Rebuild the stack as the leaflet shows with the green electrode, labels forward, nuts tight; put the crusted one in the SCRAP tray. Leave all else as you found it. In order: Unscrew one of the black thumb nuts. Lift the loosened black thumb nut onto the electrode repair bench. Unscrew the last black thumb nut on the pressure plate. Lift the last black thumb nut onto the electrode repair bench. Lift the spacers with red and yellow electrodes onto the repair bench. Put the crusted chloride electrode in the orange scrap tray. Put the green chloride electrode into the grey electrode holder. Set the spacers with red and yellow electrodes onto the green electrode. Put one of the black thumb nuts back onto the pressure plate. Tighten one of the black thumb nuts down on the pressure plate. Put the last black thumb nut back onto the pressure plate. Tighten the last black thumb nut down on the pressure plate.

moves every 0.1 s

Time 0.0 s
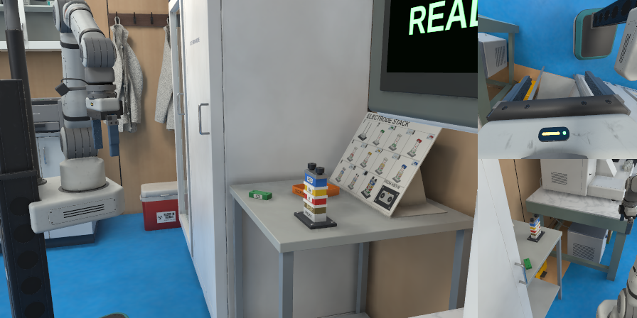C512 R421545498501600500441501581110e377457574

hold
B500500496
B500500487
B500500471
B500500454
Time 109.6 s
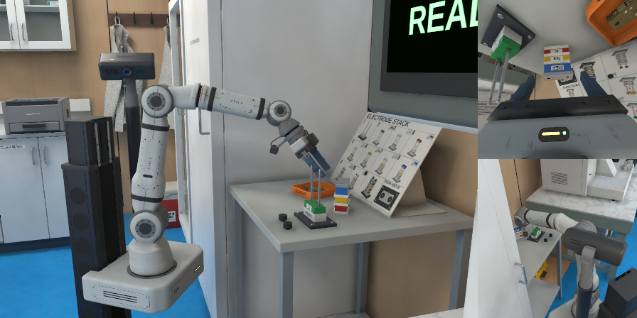C512 R567576561561576478534500594092e440520572

R504509498
R509518497
R514527495
R516531495
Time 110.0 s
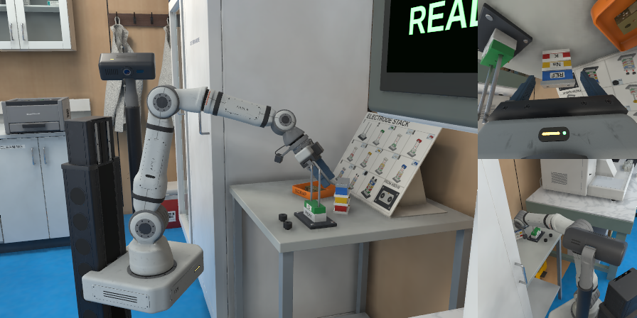C512 R572585559561577478534500594092e444521572

R515530494
R513526495
R512524495
R512523496
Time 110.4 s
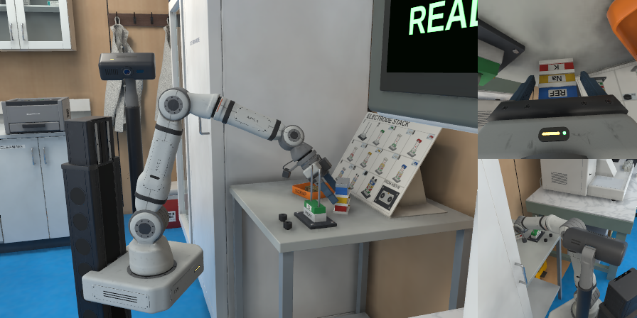C512 R578596557561576478534500594092e453523571

R511521496
R509518497
R506511498
R502503499
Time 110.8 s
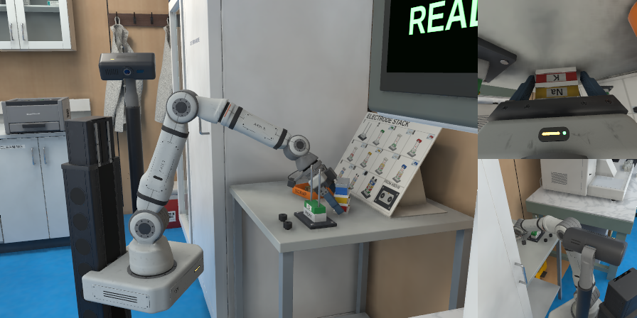C512 R581602556561576478534500594092e459525571

hold
R499500500500500500470
R500500500
hold
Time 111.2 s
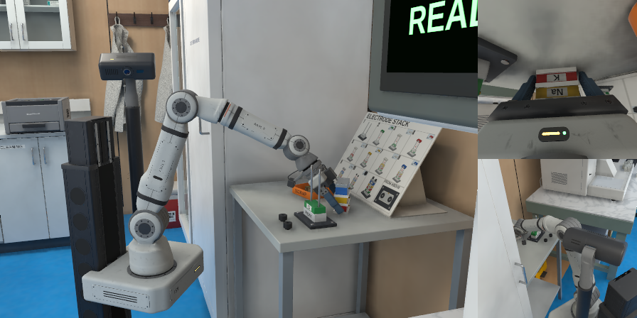C512 R581602556561576478534500594081e459525571

hold
hold
hold
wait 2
R500492500
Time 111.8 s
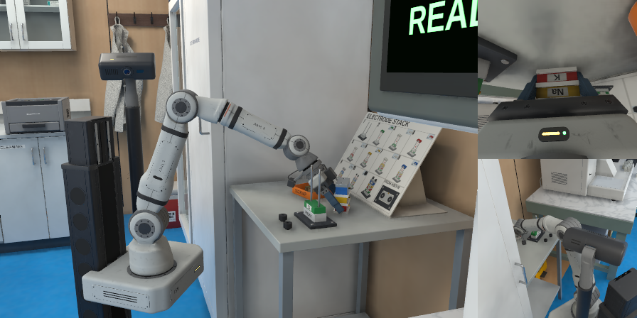C512 R581602556561576478534500594072e459525571

R500483500500498500500
R498471500500495500500
R494463500500492500500
R491458499500489500500
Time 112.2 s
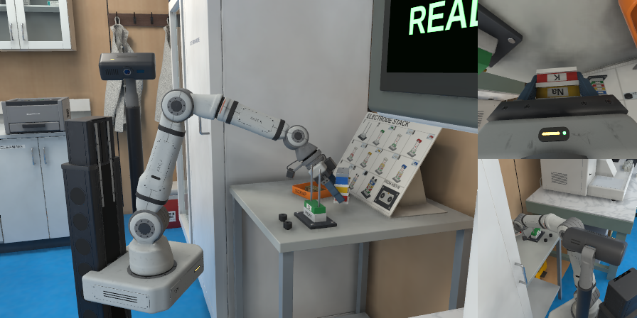C512 R580592556562577482527500596072e454523571

R489456499500488499500
R488456499500488500500
R487455498500488500500
R485458493501488500500
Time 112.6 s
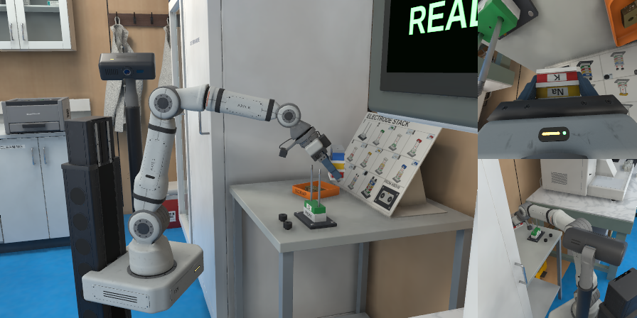C512 R575574555564577494510500600072e446521570

R482461488501488500500
R479468481500488500500
R476475474500488500500
R475483469500489500500
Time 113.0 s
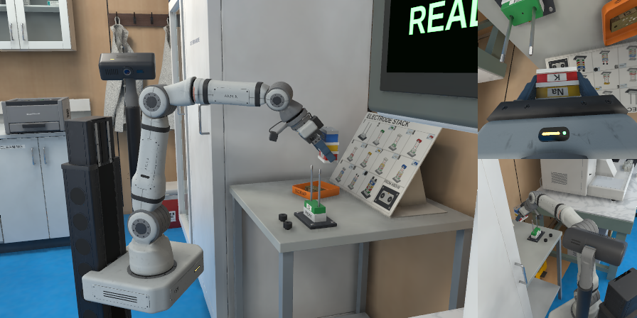C512 R566560548564577506491499600072e439520568

R476490468500489500500
R480496472500490500500
R484499477500492500500
R490505486499495500500
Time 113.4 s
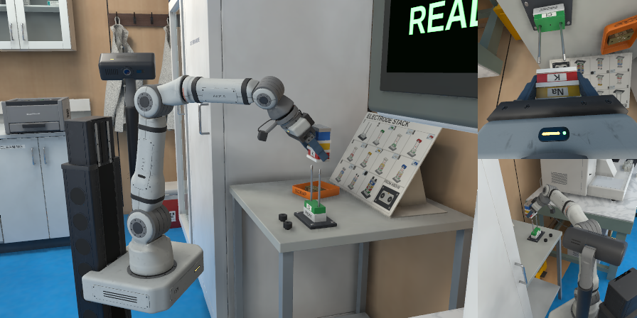C512 R557557536563576516477499597072e437520566

R495510494499497500500
R498508499
hold
hold
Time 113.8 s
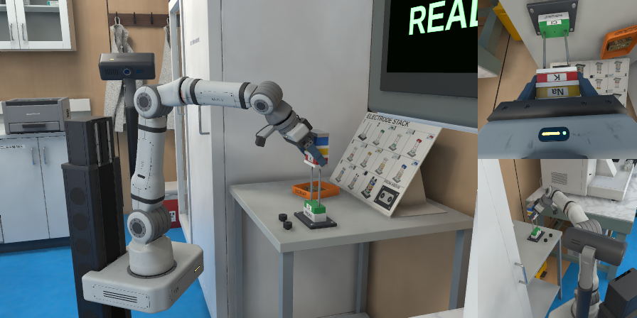C512 R556560534562577517474500597072e437520566

hold
R499502499
R497505499
R497506499
R499505500
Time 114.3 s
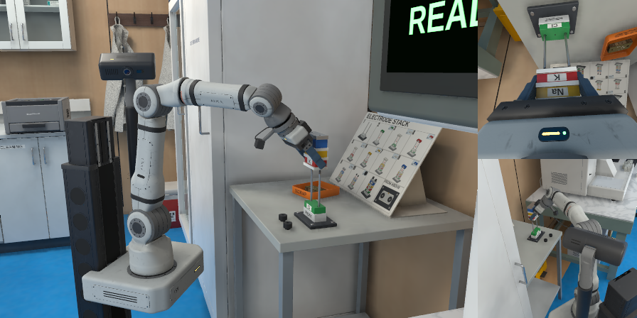C512 R556562534562576516474500597072e437520566

R500504500
hold
hold
R500501500
R500498500
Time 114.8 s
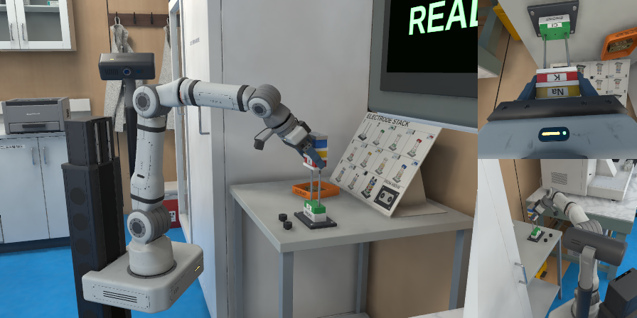C512 R556562534563576516474501597072e436520567

R500495500
R500492500
hold
hold
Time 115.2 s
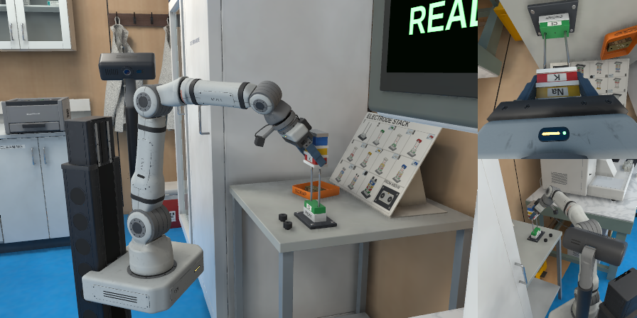C512 R556560534562577516474500597072e437520566

hold
R500502500
R500505500500499500500
R500507500
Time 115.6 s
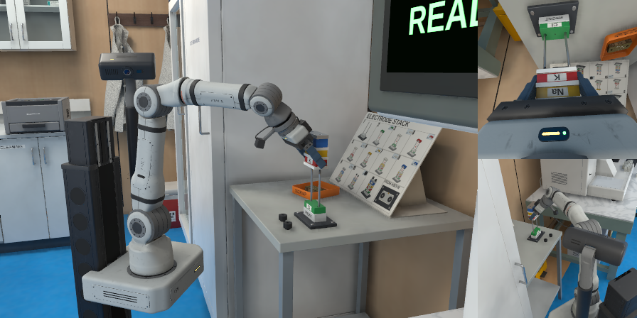C512 R556562534562577517473500596072e437520566

R500506500
hold
hold
hold
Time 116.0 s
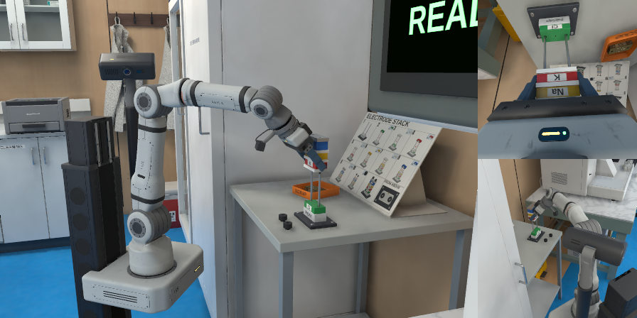C512 R556564534562577517473500596072e437520566

R499508500
R499517501
R499525500
R499531500
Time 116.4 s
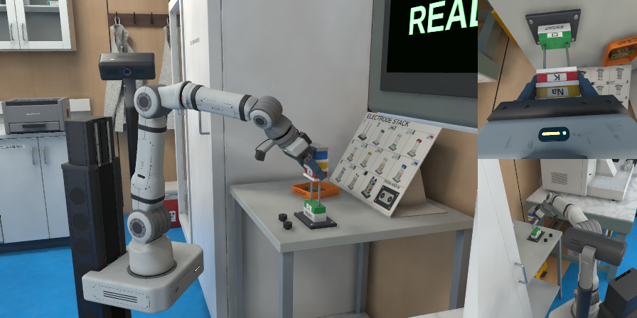C512 R556572534562577517473500596072e437520566

R499532500
R499532500
R499529500
R498524500
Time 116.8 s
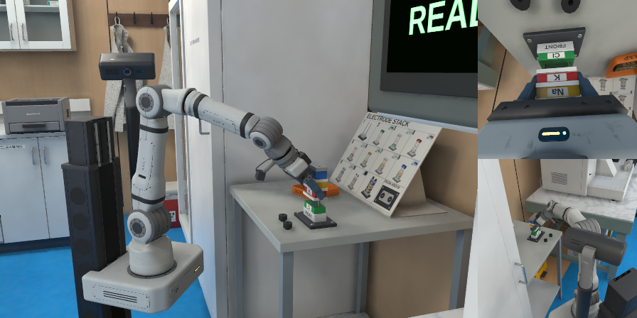C512 R556585534562577517473500596072e439520565

R498517500
R499510500
R498504500
R498500500
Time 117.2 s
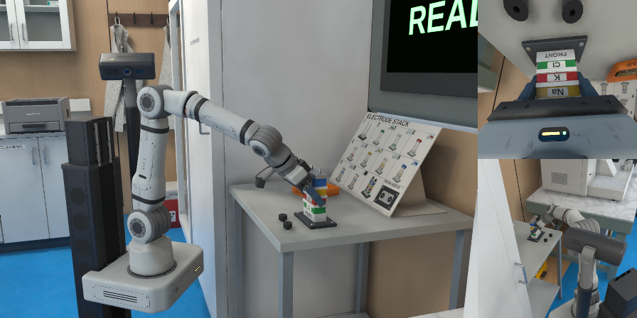C512 R556589534563576517473500596072e440521565

hold
hold
R499501500500500501520
hold
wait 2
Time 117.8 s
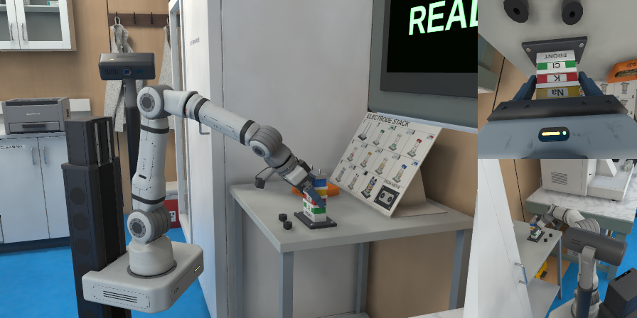C512 R556590534562577517473500596089e440521565

hold
hold
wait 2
R491494498
R482489495
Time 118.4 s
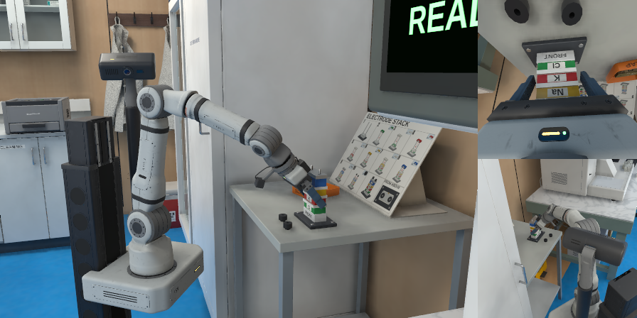C512 R555589534562577517473500596092e439520565

R476486493500501501500
R476489492499504504500
R478493490498510511500
R481498488498516516460
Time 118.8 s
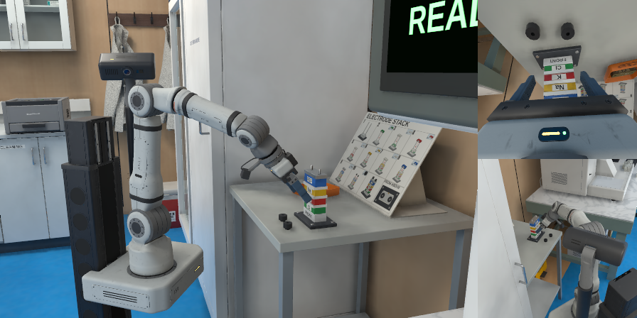C512 R545584530557581512480500598092e432520568

R485504485498519518460
R487508483499520519460
R490511483500519519500
R491513484501519519460
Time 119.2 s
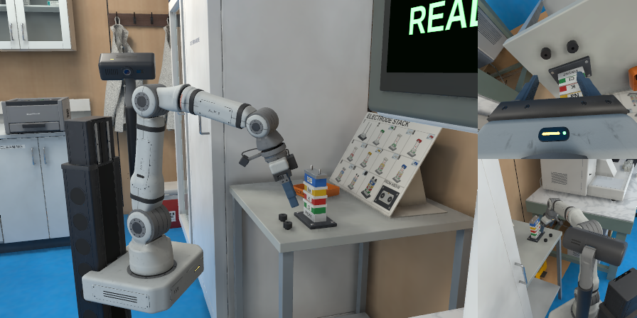C512 R539587524535594498509499600073e437520566

R491514487503519518500
R492515490504519518500
R493516494505518517500
R495516498505516515500
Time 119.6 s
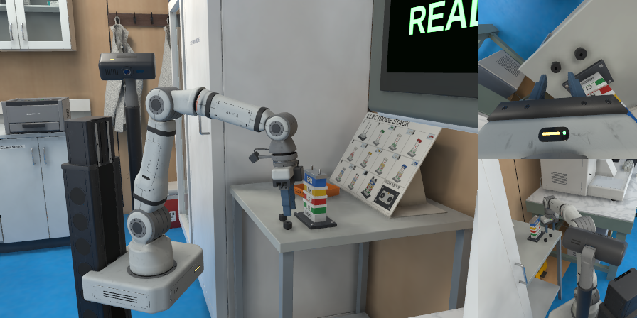C512 R535593519508600497536500593042e448523561

R497510500504509509500
R499503500502503503500
hold
hold
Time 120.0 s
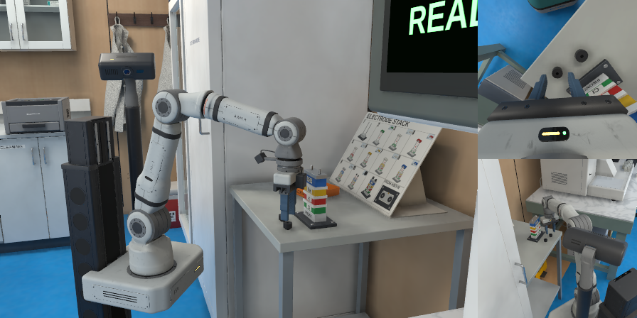C512 R535596519500600501544500590042e453524559

R500509500
R500517500
R500520500
R500517500
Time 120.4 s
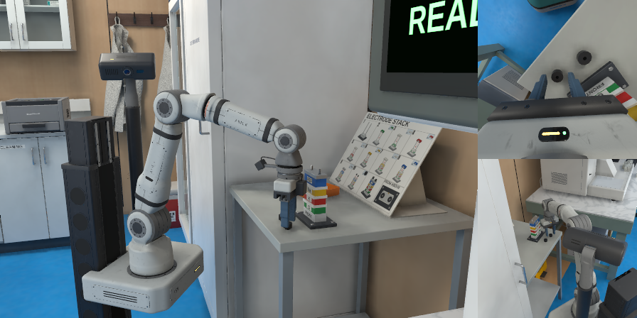C512 R535602519500600501544500590042e454524558

R499510500
hold
hold
R500499500500500500473
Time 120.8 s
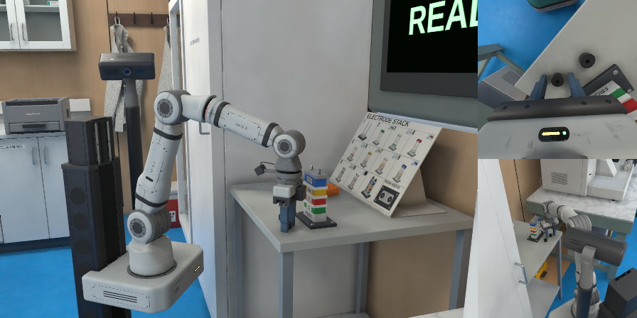C512 R535604519500600501544500590042e454524558

hold
hold
hold
hold
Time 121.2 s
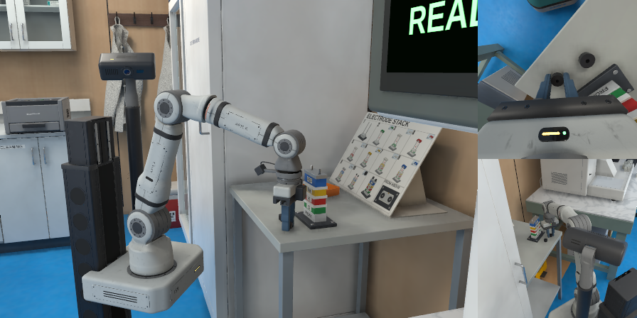C512 R535604519500600501544500590024e454524558

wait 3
R500499500
R500496500e500496500
R500491500e500491500
R500486500e500485500
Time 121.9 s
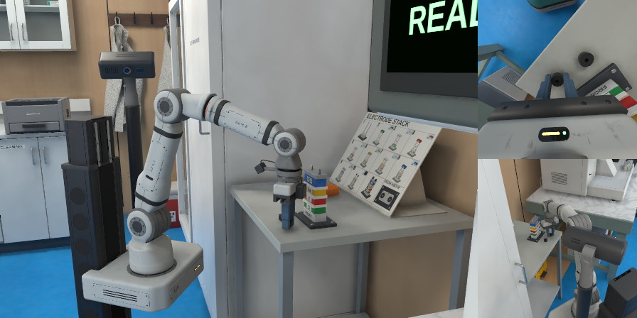C512 R535602519500600501544500590024e454523558

R500482500e500481500
R500478500e500479501
R500475500e499479501
R500474500e499479501
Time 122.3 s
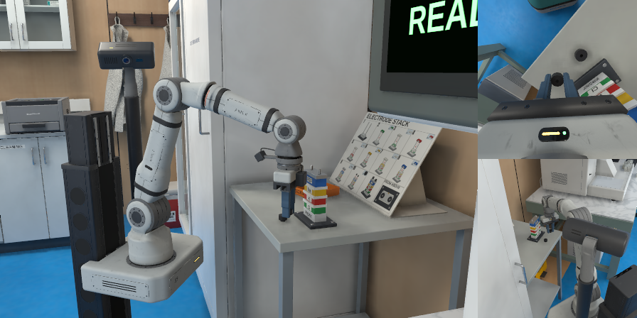C512 R535593519500600500544500590024e454514558

R500477501e499479501
R500479500e500479500
R500480500e500479500
R500479500e500479500
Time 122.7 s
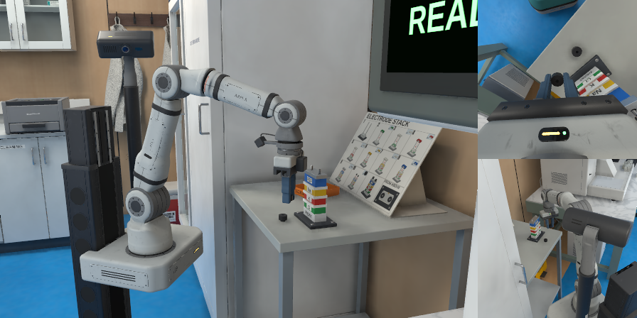C512 R535583519500600501544500590024e454505558

R500478500e499479501
R500479500e499479500
R500480500e500479500
R500479500e500479500
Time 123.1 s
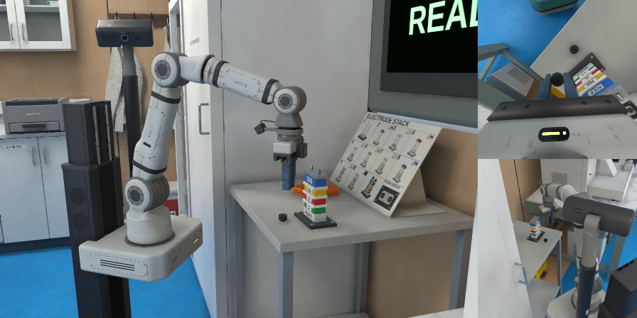C512 R535574519500600501544500590024e454496558

R500479500e499479500
R499478500e499479501
R500480500e499479500
R500479500e500479500
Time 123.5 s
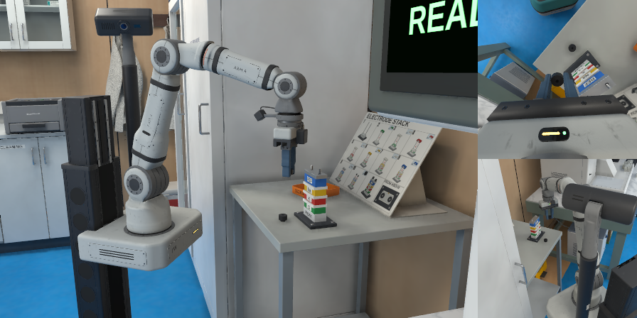C512 R535565519500600500544500590024e454487558

R500480500e500479500
R500479500e500479500
R500479500e500479500
R500478500e499479501
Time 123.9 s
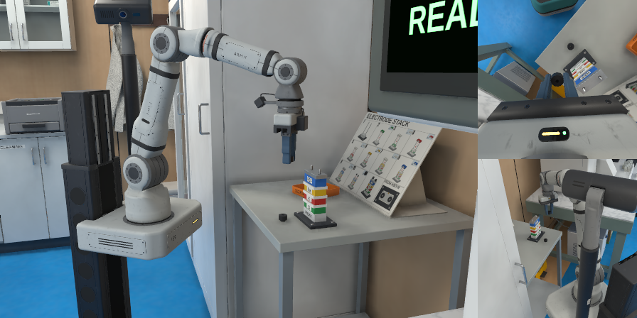C512 R535557519500600501544500590024e454478558

R500479500e499479501
R500480500e500479500
R500480500e500479500
R500479500e499479501
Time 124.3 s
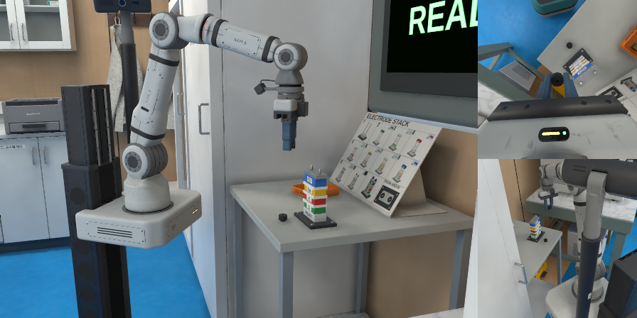C512 R535548519500600501544500590024e454469558

R499479500e499479501
R500482500e500479500
R500486500e501480500
R500491500e501486500
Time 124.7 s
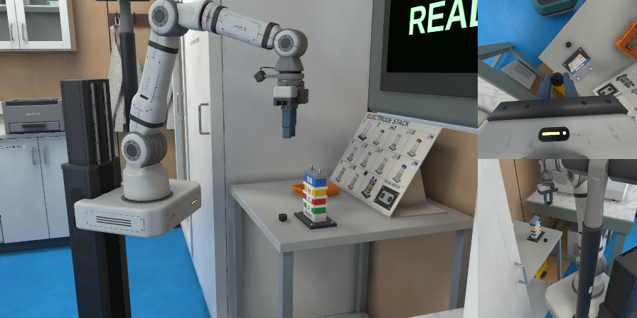C512 R535540519500600501544500590024e454460558

R500495500
hold
hold
hold
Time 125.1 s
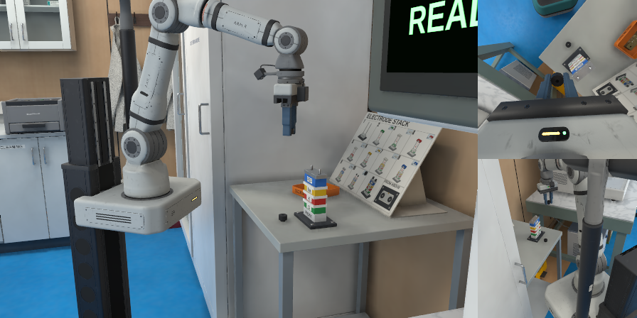C512 R535539519500600501544500590024e454459558

R504503502500484500500
R509508504500467500500
R512511505500457500500
R513512504500453500500
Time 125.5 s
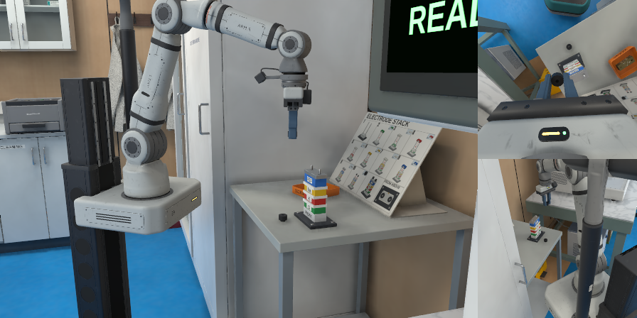C512 R538542520500600500505500600024e457460558

R513512505500452500500
R513512505500451500500
R513512505501451500500
R512511505501451500500
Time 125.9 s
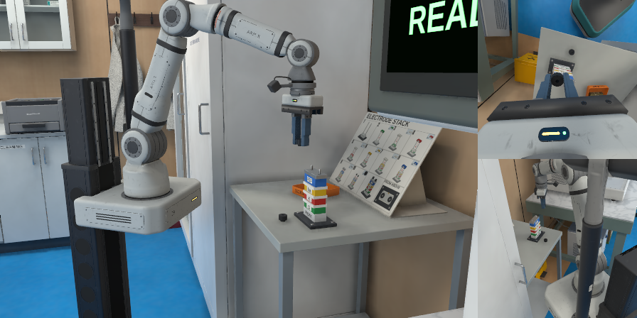C512 R544547522499600500438500578024e462462557

R513512505500451499500
R513512505500452499500
R513512505500452500500
R513512505501451500500
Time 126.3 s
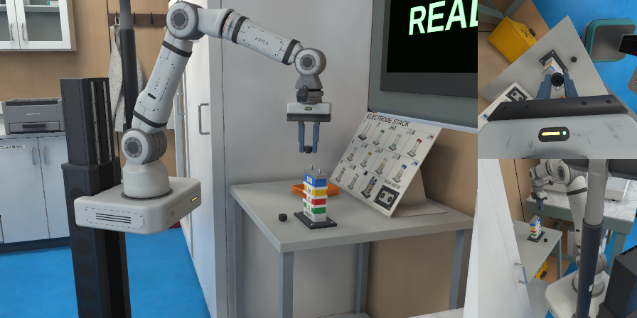C512 R549553524500600500402500518024e467464556

R513512506501451500500
R513512505500451500500
R512512505500451500500
R511512505500453500500
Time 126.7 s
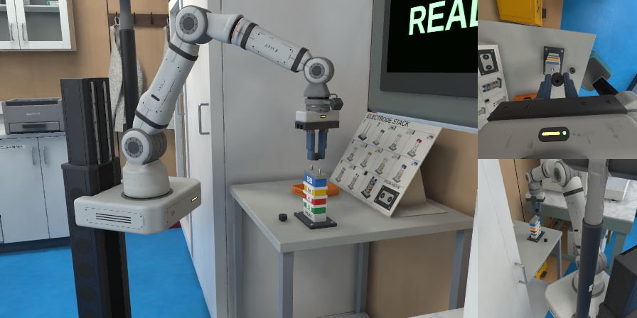C512 R555558527500600500415500448024e473467556

R508513503501459499500
R505514502501467499500
R502509501500481500500
hold
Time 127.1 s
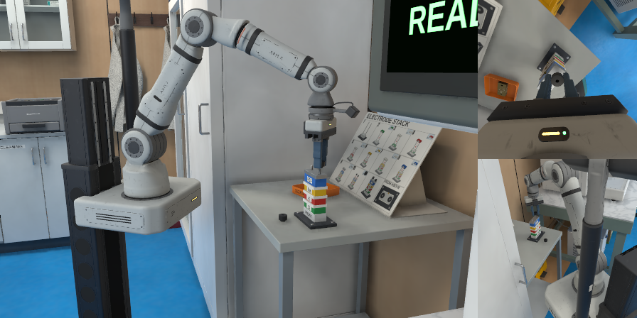C512 R557563528500600500448500415024e476469555

R500499500500499500500
R499499499
hold
hold
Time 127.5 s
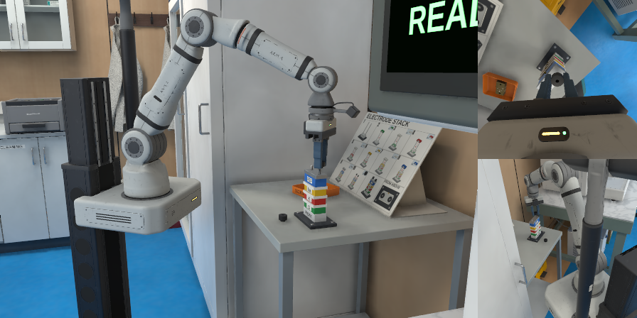C512 R557563528500600500449500414024e476469555

R499502500
R499505500
R499506500
R500505500
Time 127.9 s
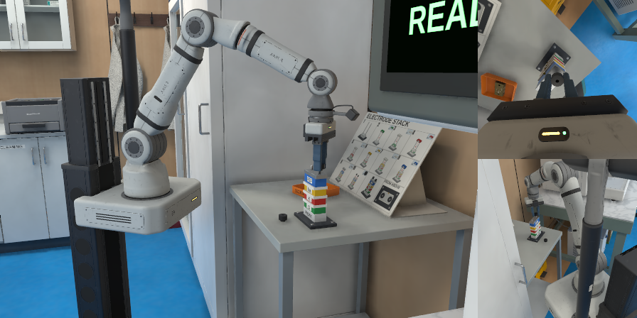C512 R557565528500600500449500414024e477469555

R500503500
hold
hold
hold
R500502500
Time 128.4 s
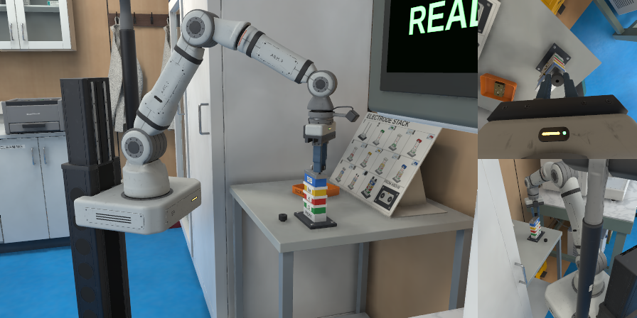C512 R557566528500600500449500414024e477470555

R500504500
R500504500
hold
hold
R499502500500523500500
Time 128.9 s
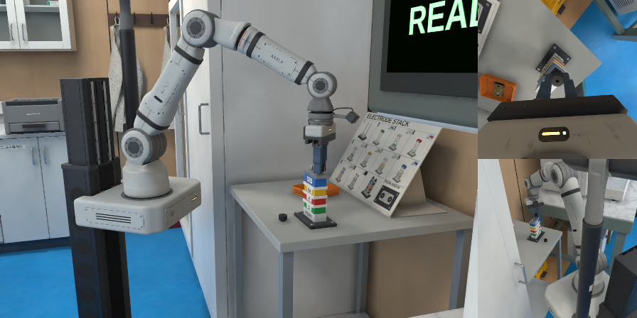C512 R557567528500600500449500414024e477470555

R499502500500546500500
R499502500500556500500
R499502500500557500500
R499502500499557500500
